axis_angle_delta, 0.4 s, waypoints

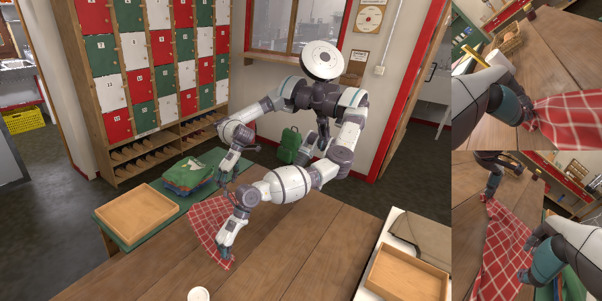R 810 -89 130, -1 -1 -100, 100 -7 -1, 43, tips 21 26 153, 30 90 154, 6 90 155. L 1071 131 45, 0 0 -100, -99 -16 0, 0, tips 20 -46 154, 29 -62 155, 6 -58 153. Base. Camera 1568 564 902, -64 -57 -51, -67 74 2

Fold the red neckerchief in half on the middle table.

right position: 6.9 -0.6 -0.4; rotation: 0.03 -0.08 -1.00 2.9; gripper: 4.4; thumb: 0.0 0.0 0.0; index: 0.0 0.0 0.0; middle: 0.0 0.0 0.0
left position: -0.8 2.3 0.2; rotation: -0.21 0.39 -0.90 1.2; thumb: 0.2 -1.6 -0.5; index: -0.1 1.1 -0.4; middle: 0.0 0.2 -0.1
base: 0.0 0.0 0.0
